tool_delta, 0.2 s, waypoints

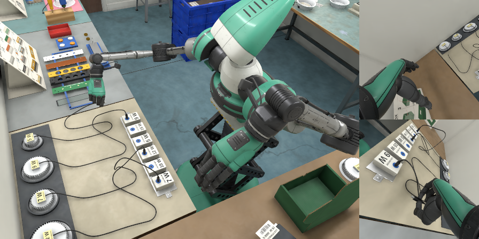R -345 1009 1052, -17 99 -3, 27 2 -96, 0, tips 17 36 105, 19 55 108, 7 43 66, -10 40 59, -21 40 53. L 125 583 395, 0 100 0, 90 0 43, 96, tips 15 12 123, 21 -106 124, 4 -106 125, -13 -107 122, -28 -104 102. Base. Camera 1089, 3 72 69, 100 -5 0

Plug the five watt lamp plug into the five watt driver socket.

R503511474503485513501t503519489i505481485m500500498r500501499l500501499 L499500501500500500500 B500500501
